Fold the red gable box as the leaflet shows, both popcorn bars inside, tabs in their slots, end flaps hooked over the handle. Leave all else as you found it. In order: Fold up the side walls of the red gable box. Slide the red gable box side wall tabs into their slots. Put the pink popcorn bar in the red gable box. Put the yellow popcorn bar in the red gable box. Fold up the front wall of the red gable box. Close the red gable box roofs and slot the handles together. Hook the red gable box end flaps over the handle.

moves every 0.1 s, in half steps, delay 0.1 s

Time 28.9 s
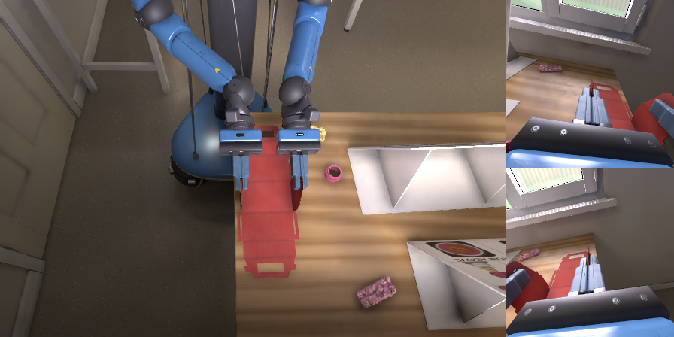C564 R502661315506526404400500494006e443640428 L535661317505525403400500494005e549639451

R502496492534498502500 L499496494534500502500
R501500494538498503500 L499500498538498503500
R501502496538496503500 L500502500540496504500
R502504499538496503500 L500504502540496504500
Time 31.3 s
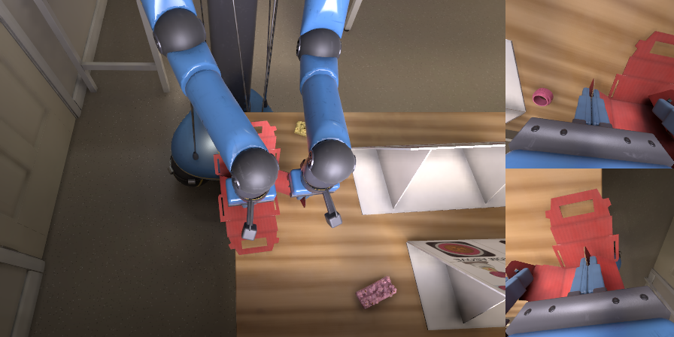C564 R506673313499599513401501484005e468614377 L538674319498599514401500485005e543629391

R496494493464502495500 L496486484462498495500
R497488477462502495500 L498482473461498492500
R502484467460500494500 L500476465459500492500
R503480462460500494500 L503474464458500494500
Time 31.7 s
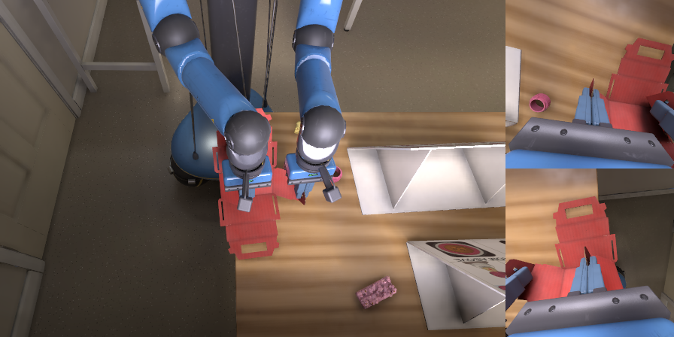C564 R505669312503598483401500484004e463626390 L537670317503598483401500485005e542635404

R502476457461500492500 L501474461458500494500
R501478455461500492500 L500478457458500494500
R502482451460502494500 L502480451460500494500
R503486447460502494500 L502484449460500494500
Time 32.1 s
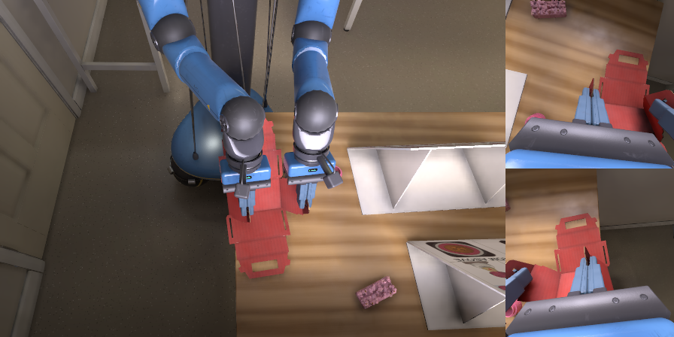C564 R506665304508591458401501484004e460629396 L537666309507590458401500485005e542637410

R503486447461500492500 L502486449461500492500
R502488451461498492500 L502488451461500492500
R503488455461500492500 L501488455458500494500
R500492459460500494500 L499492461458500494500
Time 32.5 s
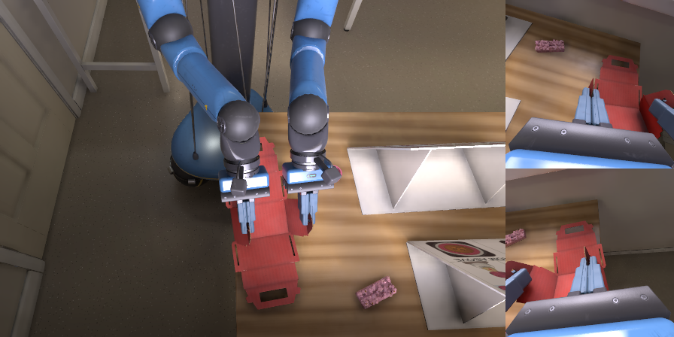C564 R506662293511574434401501484004e458632400 L538662298511574434401501484005e542638414

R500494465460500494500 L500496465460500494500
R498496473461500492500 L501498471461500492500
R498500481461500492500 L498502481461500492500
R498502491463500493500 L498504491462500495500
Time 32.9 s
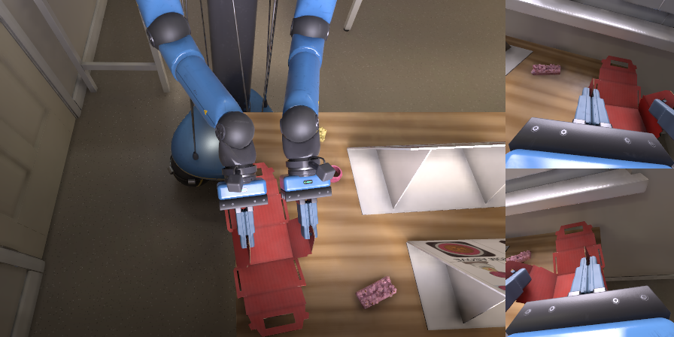C564 R506660284514548414401500484004e456633403 L538660289514547413401500484005e543639419

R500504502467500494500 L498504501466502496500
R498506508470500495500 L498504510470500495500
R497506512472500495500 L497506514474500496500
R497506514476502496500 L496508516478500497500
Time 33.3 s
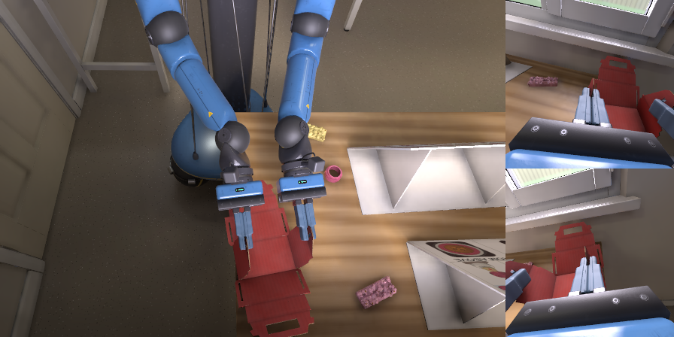C564 R506661283516524404401500484001e454635406 L538661288516523404401500484005e543640423

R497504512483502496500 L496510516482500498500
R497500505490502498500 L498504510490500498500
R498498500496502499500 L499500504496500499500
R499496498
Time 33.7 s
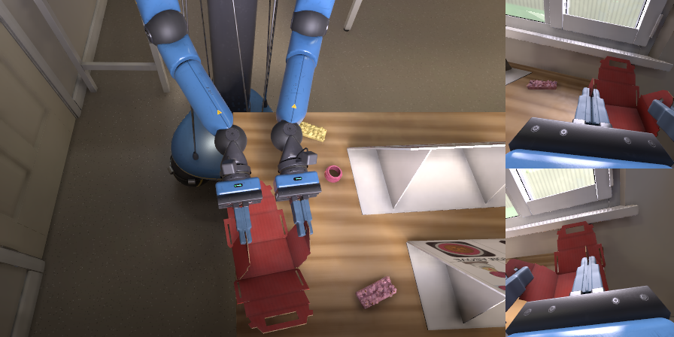C564 R505663286518512402402500482001e453636409 L537663291515511402401500485005e543640425

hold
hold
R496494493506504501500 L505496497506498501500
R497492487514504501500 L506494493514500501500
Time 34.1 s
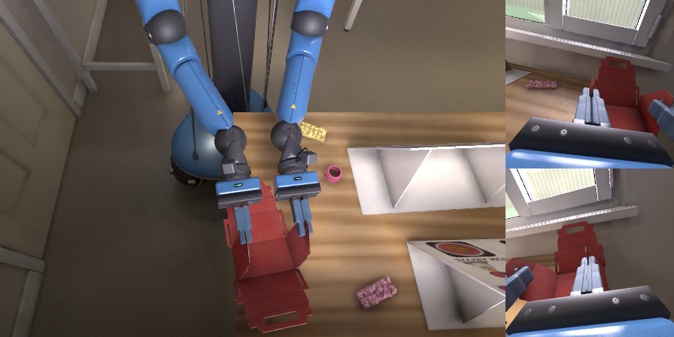C564 R505663286518511402402500482001e453636409 L537663291515510402401500485005e543640425

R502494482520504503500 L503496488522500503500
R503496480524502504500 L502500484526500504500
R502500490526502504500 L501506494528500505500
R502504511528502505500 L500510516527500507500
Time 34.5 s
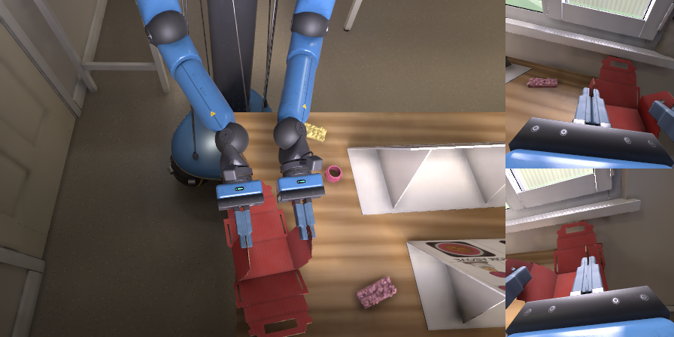C564 R506662283517525405401500483001e454635406 L538662288515524404401500484005e543640422

R500502535521502505500 L498508541521500505500
R496500557510502502500 L495502561
R494500568 L495500573
R493498570500502500500 L495498573
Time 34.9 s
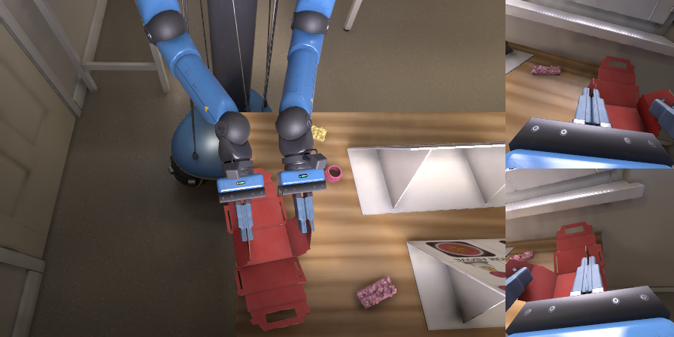C564 R506663288516539409402499482001e453636410 L538664293514538409401499484005e544640427

R494498568 L495500571
R494500566 L495500569
R494500566 L495500569
R494500568 L495500571
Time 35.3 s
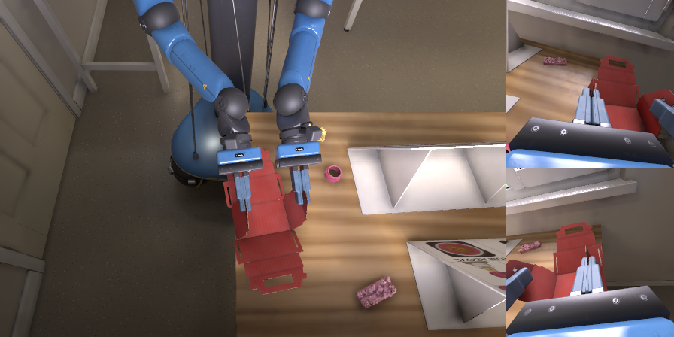C564 R505663305517539409402500482001e446640422 L537663311514538409401499484005e547640442

R494500568 L495500571
R494500568 L495500571
R493500562 L496500565
R494500550500502500500 L497500555
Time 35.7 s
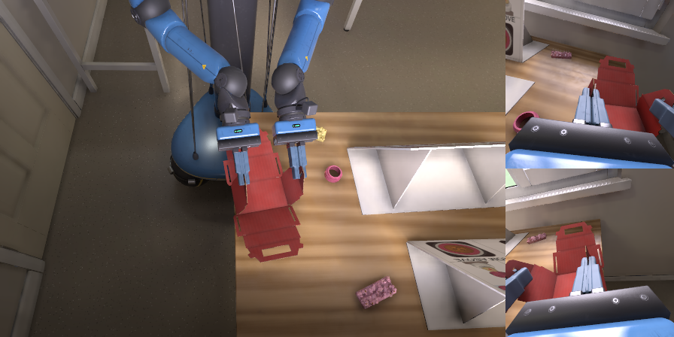C564 R504663319516539409402499482001e439641432 L536664324515538409401499484005e552638456

R496500534 L497500536
hold
hold
L500500500
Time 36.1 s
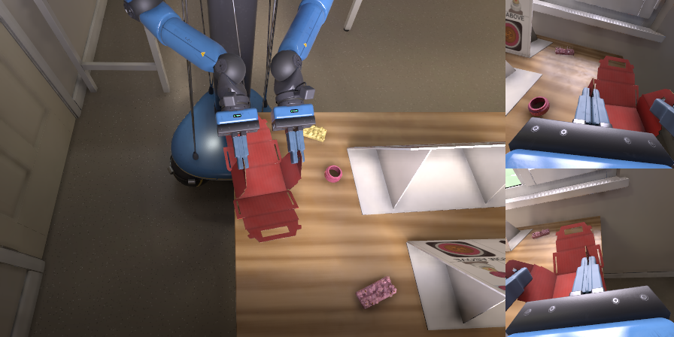C564 R503663329517539409402500482001e434641436 L535663334514538409401499484005e556636462

hold
R504500499 L506500501
R516500500 L516500502
R527504500 L526502502
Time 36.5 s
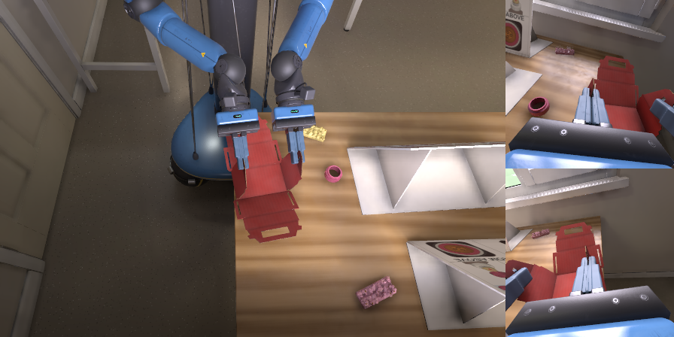C564 R503663329517539409402500482001e435641436 L536664334514538409401499484005e556636462

R531506499 L530506503
R521506499 L522506501
R501502496 L502504499
R483500494 L484500498
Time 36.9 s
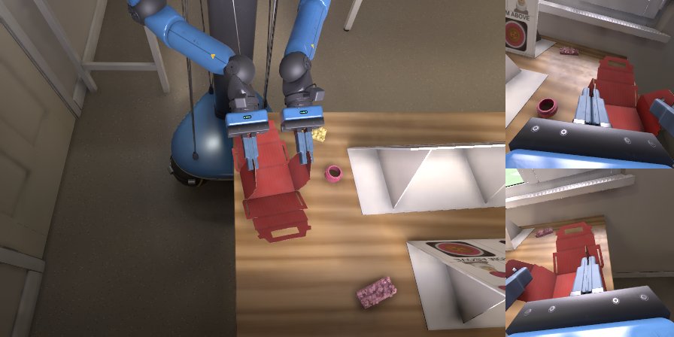C564 R509664329517539409402500482001e438641434 L541665334514538409401499484005e553635465

R477498494 L476496496
R477496494 L476496496
R477496494 L478498497
R483498496500502500512 L484500498
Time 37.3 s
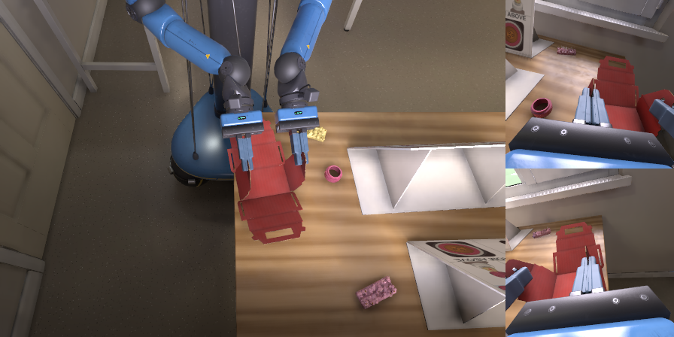C564 R506664328517539409402500482001e436641435 L538664334515538409401500484005e555636462

hold
hold
R499500498
R501500496496502499500
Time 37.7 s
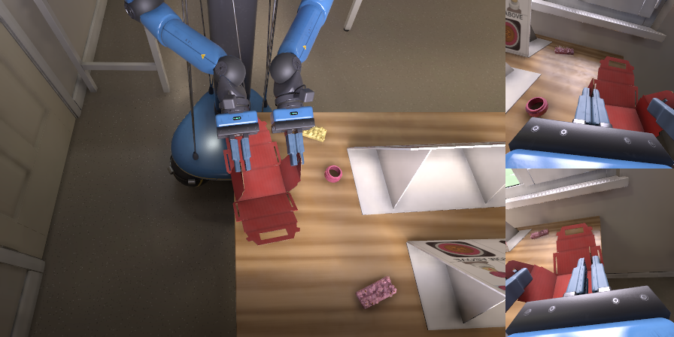C564 R503664328517539409402500482013e435641436 L535664333515538409401499484005e555636461

R501498494488500497500
R504498491479498495500
R505496487471498493500 L500498500502500500500
R507496487469496492500
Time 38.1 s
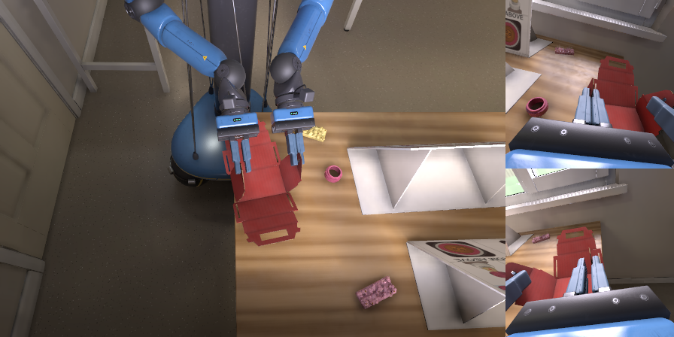C564 R503663327517533407402500482013e435641436 L535664333515538409401499484005e555636461

R507498489474496496500
R504498491482498498500 L495502503
R501498494492498498500
hold
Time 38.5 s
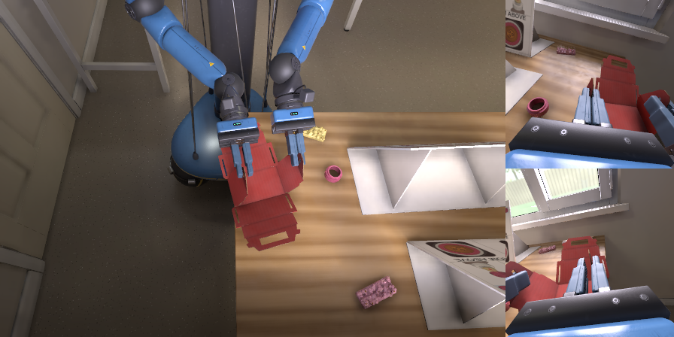C564 R504663325520511403402500480013e435641436 L536664333517538409402499482006e555637460

hold
R501500496500500500487
hold
hold
